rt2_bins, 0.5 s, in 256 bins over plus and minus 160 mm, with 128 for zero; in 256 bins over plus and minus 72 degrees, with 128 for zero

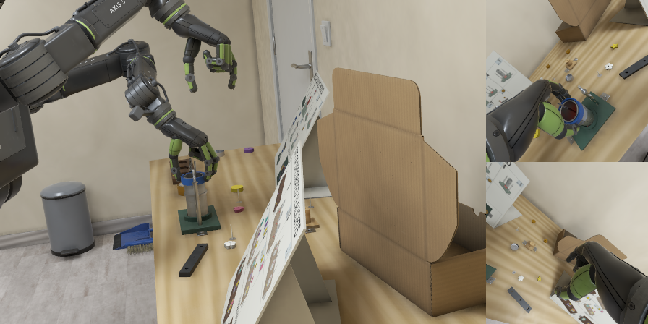R 583 -58 351, -1 -11 -99, 97 22 -3, 39, tips 15 10 125, 15 83 125, 6 44 74, -10 41 66, -22 39 59. L 477 130 116, 0 0 -100, -100 7 0, 53, tips 15 -11 124, 24 -79 126, 7 -80 125, -10 -43 56, -22 -41 51. Base. Camera 829 -1318 525, -15 95 -25, 99 13 -10

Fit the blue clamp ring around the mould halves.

0 128 128 128 128 128 128 151 128 128 128 128 128 128 128 128 128 128 128 128 128 128 128 128 128 117 128 128 128 152 128 128 128 128 128 128 128 128 128 128 128 128 128 128 128 128 128 128
